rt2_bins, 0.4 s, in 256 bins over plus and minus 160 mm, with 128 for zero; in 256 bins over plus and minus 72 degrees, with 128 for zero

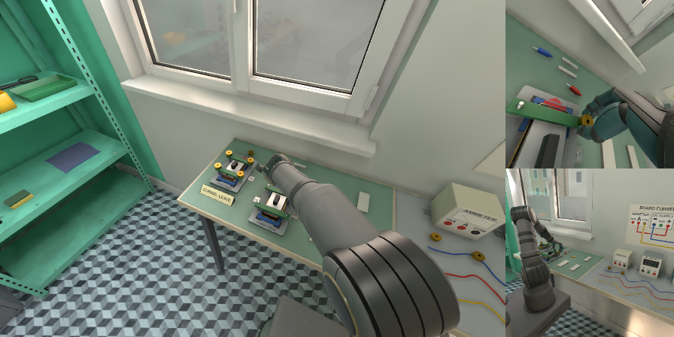R 442 254 58, 0 0 -100, 89 -45 0, 17, tips 11 23 104, 18 52 105, 4 55 106. Base. Head 26 45. Camera 13 196 592, 63 31 -71, 44 -90 0

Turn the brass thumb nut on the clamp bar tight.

0 128 128 128 128 128 77 249 128 130 126 129 127 127 128 127 128 128 128 128 128 128
